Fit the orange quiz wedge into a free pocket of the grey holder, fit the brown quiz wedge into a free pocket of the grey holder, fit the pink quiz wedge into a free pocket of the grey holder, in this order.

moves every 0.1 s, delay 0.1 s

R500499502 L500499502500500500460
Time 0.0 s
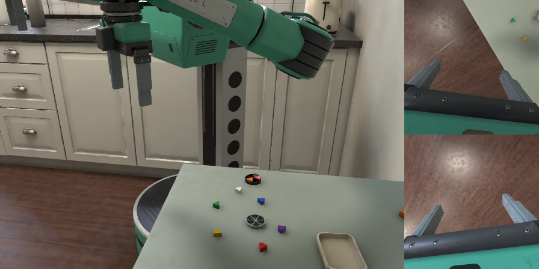C525 R378535492500600501556501417110e355507578 L467554405500600501556500417110e549537427

L504501502500500500460
L509504502500501500460e513491504
L519509502500502500460e526481509
L529514502499503500460
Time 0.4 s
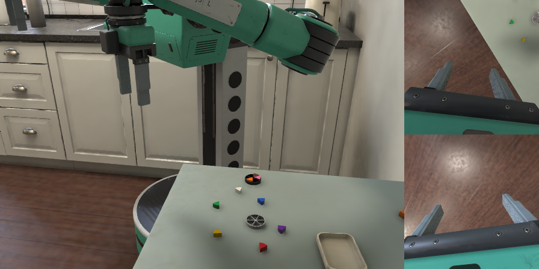C525 R378535492500600501556501417110e355507578 L469555405500600501556501417059e551535428

L537519503499504500469
R501499501 L541522504500505500500
L543524504500505500500
L544524503500505500500
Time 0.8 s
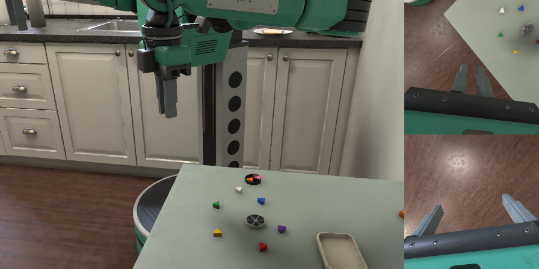C525 R379535492500600501556501417110e355507578 L485565406501600500550500414017e570520437

L544523503500505500500
R500499502 L544524503500505500500
L544524502500504500500
L544524503500504500500
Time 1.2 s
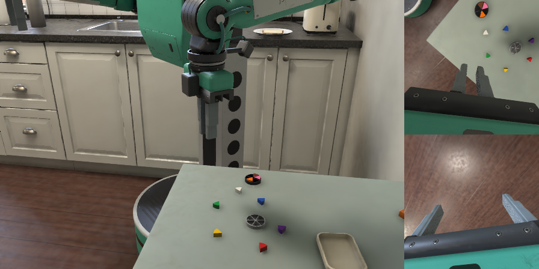C525 R378535492500600501556501417110e355507578 L504576406501600500544500410017e582502451

L541522503500504500500
L535519503499504500500
L526514502499503500500
L517508502500502500500
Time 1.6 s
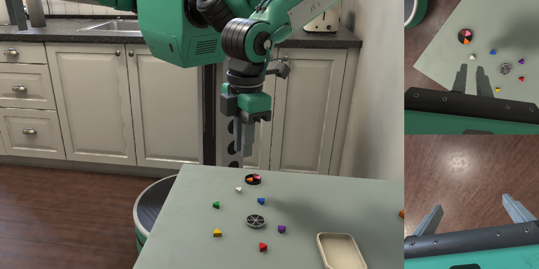C525 R378535492500600501556501417110e355507578 L522586407500600500538500408017e588493462

L509503502
L503500501
hold
hold
hold
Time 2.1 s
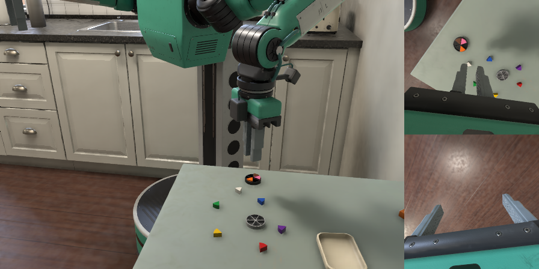C525 R378535492500600501556501417110e355507578 L524587407500600500537500407017e589493463

hold
hold
L500498502
L500498503
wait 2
L501501502
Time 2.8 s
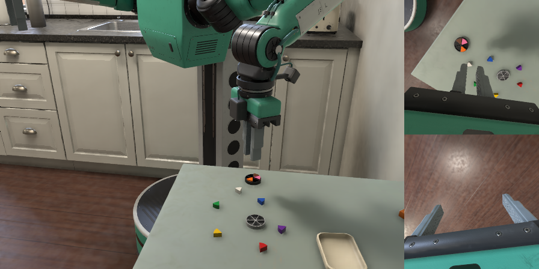C525 R378535492500600501556501417110e355507578 L524587408500600500537500407017e589492463

L501514507500501500500
L500527513
L500530515
L500525513
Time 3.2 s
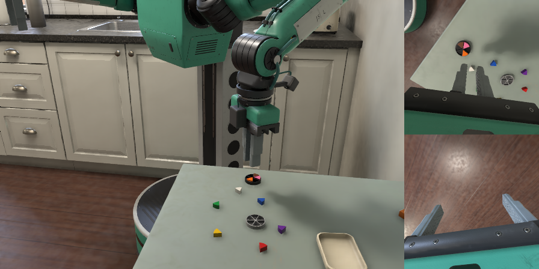C525 R378535492500600501556501417110e355507578 L524593410500600500537500407017e588493462

L500514509
L500504504
hold
hold
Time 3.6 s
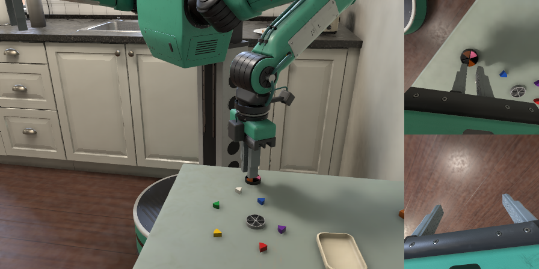C525 R378535492500600501556501417110e355507578 L524601414500600500537500407017e587494460

L500504501
L500508501
L500508501499501500500
L500504501
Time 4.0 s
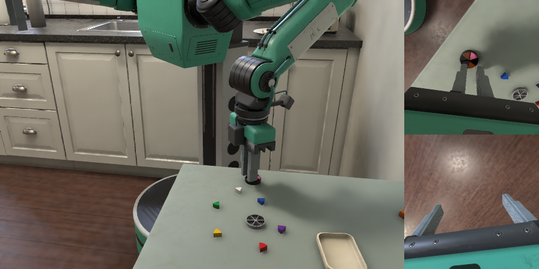C525 R378535492500600501556501417110e355507578 L524604413500600500536500407017e586495459

L500502501500500500500
hold
L501500501
hold
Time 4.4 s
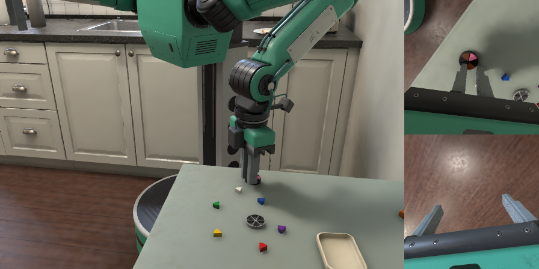C525 R378535492500600501556501417110e355507578 L524605413500600500536500407017e586495458

L500499502
hold
L500499501500500500497
hold
L500499501500500500497
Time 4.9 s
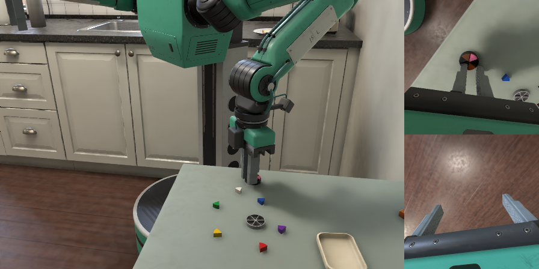C525 R378535492500600501556501417110e355507578 L524605413500600500536500407014e586495458

hold
hold
hold
L501496501
L501494501
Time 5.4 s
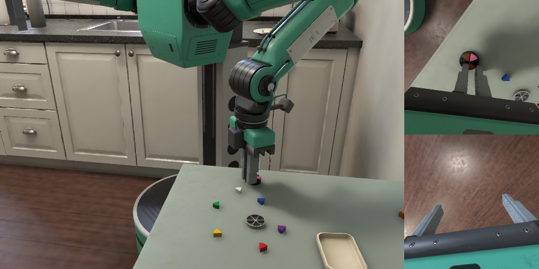C525 R378535492500600501556501417110e355507578 L524605413500600500536500407013e586495458

L500492502
L500490501499501500500
L500489496499506501500
L499489490499513501500
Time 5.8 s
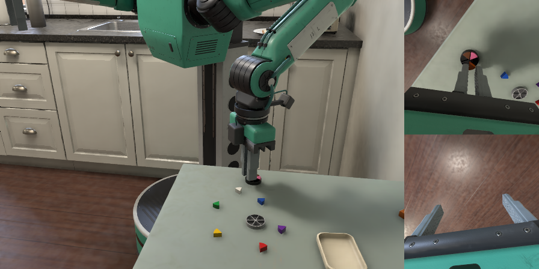C525 R378535492500600501556501417110e355507578 L524602413500600499536499407013e587494459

L498491482498523502500
L496493475497532504500
L496495469497540505500
L495496466497544505500e498521489
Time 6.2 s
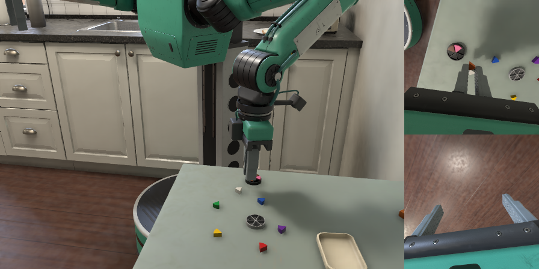C525 R378535492500600501556501417110e355507578 L523598406496600497504498400013e587496459

L495498466498546506500e496525486
L495499467499546506500
L496501470500541505500
L497502475500535504500
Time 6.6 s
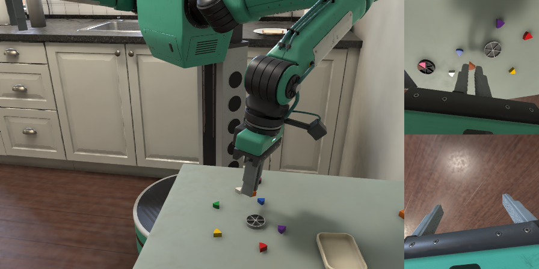C525 R378535492500600501556501417110e355507578 L521598391486599501441493419013e586505454

L498505484500525503500
L499506491500514502500
L500503497500506501500
L501500500
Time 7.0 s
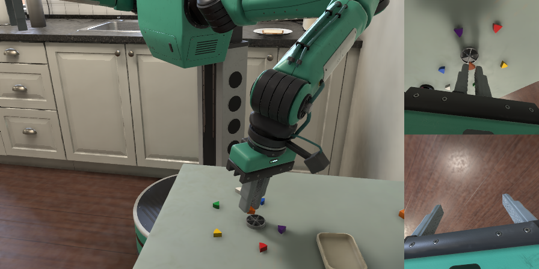C525 R378535492500600501556501417110e355507578 L520601382483598509415490448013e581512447

hold
hold
L499502502500501499500
L499504503
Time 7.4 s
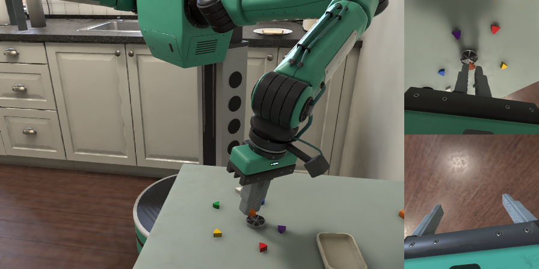C525 R378535492500600501556501417110e355507578 L520601382483598509415490448013e581512447

L499504503
L500502502
L501500501
L502499500
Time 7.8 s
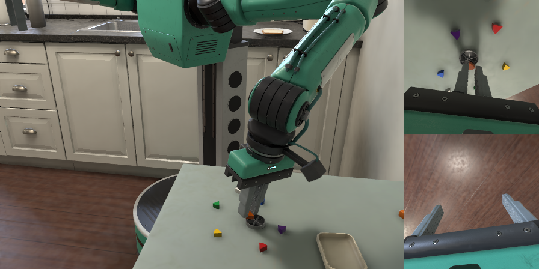C525 R378535492500600501556501417110e355507578 L519603383484598509414491449013e580512447

L502499500499500499500
L501500500498500497500
L500500501496500494500
L500501502494500491500
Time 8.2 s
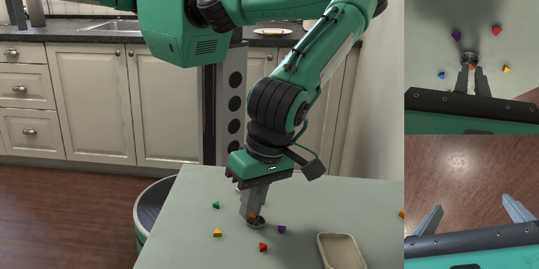C525 R378535492500600501556501417110e355507578 L520603382487599507414492449012e580512447

L500501502494500490500
L500502502495500492500
L499501501497500495500
L500500501
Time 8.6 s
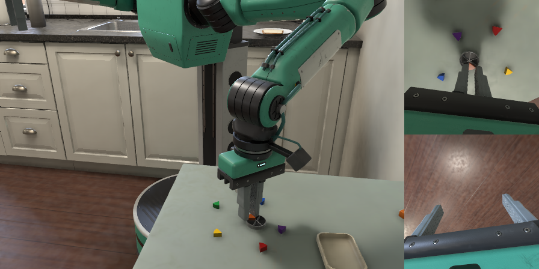C525 R378535492500600501556501417110e355507578 L520604382499600500414499450013e579512446

hold
hold
hold
L500499501500500500505
hold
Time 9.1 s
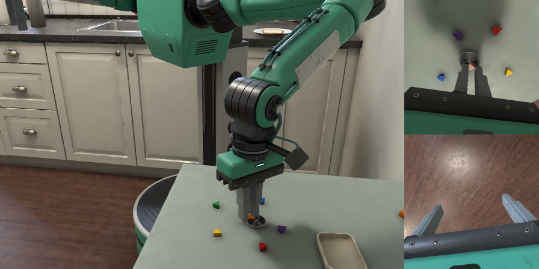C525 R378535492500600501556501417110e355507578 L520605382500600499414500450013e579513445

hold
hold
L500497501
L500494501
L501491506500502500500
